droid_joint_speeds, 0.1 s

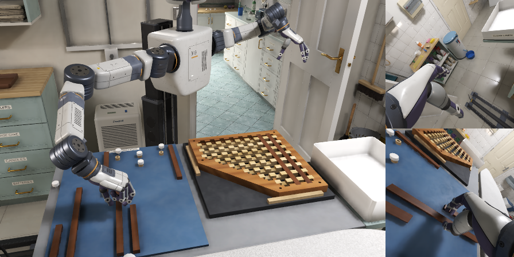R joints 73 100 -93 61 140 -77 -98, 316 -693 53, 0 0 -100, 67 74 0, 24, tips 15 27 125, 24 66 126, 6 66 125, -10 40 66, -22 39 59. L joints 105 71 -73 129 77 -100 70, 451 300 279, 1 0 -100, -96 -30 0, 96, tips 15 12 123, 21 -106 124, 4 -106 125, -13 -107 122, -28 -104 102. Torso joints 677. Base. Camera 921 -1163 700, -51 72 -48, 81 58 1

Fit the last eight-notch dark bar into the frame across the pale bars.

[-0.05, -0.04, -0.20, 0.01, 0.17, 0.17, -0.14, 0.75, 0.000, 0.000, 0.000, 0.000, 0.000, 0.000, 0.000, 0.000, 0.000, 0.000, 0.000, 0.000, 0.000, 0.000, 0.000, 0.00, 0.00, 0.00, -0.01, 0.00, 0.00, 0.00, 0.00, 0.000, 0.000, 0.000, 0.000, 0.000, 0.000, 0.000, 0.000, 0.000, 0.000, 0.000, 0.000, 0.000, 0.000, 0.000, -0.001, 0.000, 0.000, 0.00]
